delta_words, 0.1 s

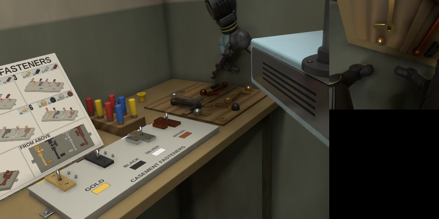R 278 323 1188, 34 92 21, -82 18 55, 47, tips 0 -36 158, 30 125 157, 0 34 161, -30 124 157. Base. Camera 401, -4 35 93, 99 11 0

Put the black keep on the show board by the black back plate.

R down 3 near 3 tipaway 0 open 1t500499500i500500500m500500500r500500500
